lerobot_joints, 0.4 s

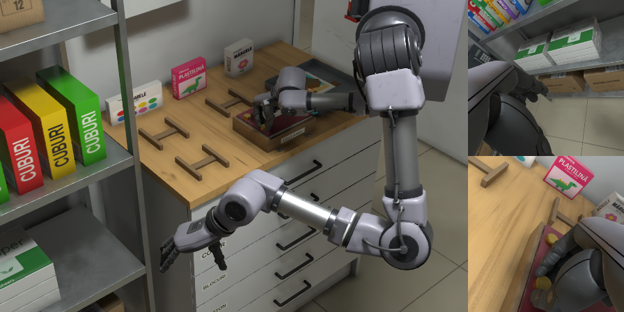R joints -17 3 100 -27 -58 56, 362 -355 72, 1 1 -100, 71 -71 -1, 14, tips 15 31 124, 22 60 126, 5 61 125, -12 42 56, -28 39 51. L joints -20 23 123 14 -65 14, 381 348 179, 0 0 -100, -100 0 0, 96, tips 15 12 123, 26 -105 124, 5 -106 125, -16 -106 122, -40 -102 103. Torso joints 781. Base. Camera 66 1365 1239, 18 -79 -59, -98 -22 0
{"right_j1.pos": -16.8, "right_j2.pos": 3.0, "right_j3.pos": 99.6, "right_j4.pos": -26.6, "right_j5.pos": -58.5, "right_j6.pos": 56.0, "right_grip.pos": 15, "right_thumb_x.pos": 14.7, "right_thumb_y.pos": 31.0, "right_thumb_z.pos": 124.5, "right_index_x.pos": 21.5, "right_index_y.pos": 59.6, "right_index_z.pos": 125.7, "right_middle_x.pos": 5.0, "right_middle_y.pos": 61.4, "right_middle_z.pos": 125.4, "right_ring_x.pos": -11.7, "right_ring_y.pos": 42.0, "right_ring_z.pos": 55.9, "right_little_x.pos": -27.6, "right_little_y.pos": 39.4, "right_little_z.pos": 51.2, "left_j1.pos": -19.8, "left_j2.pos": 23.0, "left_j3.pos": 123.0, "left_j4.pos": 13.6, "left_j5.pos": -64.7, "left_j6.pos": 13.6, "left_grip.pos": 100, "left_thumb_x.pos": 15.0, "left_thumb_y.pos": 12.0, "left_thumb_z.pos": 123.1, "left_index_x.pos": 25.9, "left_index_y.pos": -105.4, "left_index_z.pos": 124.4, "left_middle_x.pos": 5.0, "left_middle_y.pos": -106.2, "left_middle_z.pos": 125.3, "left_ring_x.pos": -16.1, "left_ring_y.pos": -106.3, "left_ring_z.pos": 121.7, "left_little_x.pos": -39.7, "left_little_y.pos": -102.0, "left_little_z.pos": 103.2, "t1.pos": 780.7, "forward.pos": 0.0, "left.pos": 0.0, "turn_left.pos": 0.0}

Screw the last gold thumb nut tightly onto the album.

{"right_j1.pos": -3.1, "right_j2.pos": -3.3, "right_j3.pos": 85.8, "right_j4.pos": -40.2, "right_j5.pos": -88.2, "right_j6.pos": 100.3, "right_grip.pos": 0, "right_thumb_x.pos": 15.9, "right_thumb_y.pos": 43.1, "right_thumb_z.pos": 120.8, "right_index_x.pos": 20.6, "right_index_y.pos": 51.7, "right_index_z.pos": 123.1, "right_middle_x.pos": 5.0, "right_middle_y.pos": 56.3, "right_middle_z.pos": 123.4, "right_ring_x.pos": -11.6, "right_ring_y.pos": 42.0, "right_ring_z.pos": 55.8, "right_little_x.pos": -27.2, "right_little_y.pos": 39.1, "right_little_z.pos": 52.0, "left_j1.pos": -19.8, "left_j2.pos": 23.1, "left_j3.pos": 123.0, "left_j4.pos": 13.7, "left_j5.pos": -64.7, "left_j6.pos": 13.7, "left_grip.pos": 100, "left_thumb_x.pos": 15.0, "left_thumb_y.pos": 11.9, "left_thumb_z.pos": 123.1, "left_index_x.pos": 25.9, "left_index_y.pos": -105.4, "left_index_z.pos": 124.4, "left_middle_x.pos": 5.0, "left_middle_y.pos": -106.2, "left_middle_z.pos": 125.3, "left_ring_x.pos": -16.1, "left_ring_y.pos": -106.3, "left_ring_z.pos": 121.7, "left_little_x.pos": -39.7, "left_little_y.pos": -102.0, "left_little_z.pos": 103.2, "t1.pos": 780.8, "forward.pos": 0.0, "left.pos": 0.0, "turn_left.pos": 0.0}
